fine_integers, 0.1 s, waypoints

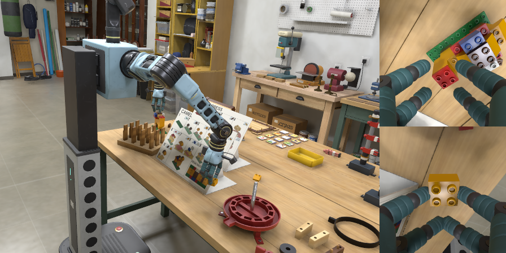R 225 -541 899, -6 12 -99, -90 -44 0, 24, tips 19 -19 130, 19 22 131, -19 5 125, -19 -4 125. L 471 265 935, 2 0 -100, 80 60 1, 27, tips 19 22 131, 19 -21 131, -19 -21 131, -19 21 131. Base. Camera -543 -1379 1501, 58 75 -33, 80 -59 7
22490,-54094,89904,-25980,16287,1681,2447,1889,-1906,12989,1857,2161,13088,-1857,540,12540,-1857,-446,12534,47081,26524,93543,13903,27990,100,2666,1868,2151,13140,1857,-2135,13105,-1857,-2112,13094,-1857,2109,13104,0,0,0

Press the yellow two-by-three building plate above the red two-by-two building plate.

28201,-44640,99904,-31230,1463,1705,1001,1900,689,11788,1857,-2038,10588,-1857,-1645,11072,-1857,1853,11032,42034,31476,92543,3188,31210,143,2773,1873,2145,13143,1857,-2198,13124,-1857,-2182,13115,-1857,2186,13148,-41,-21,-2
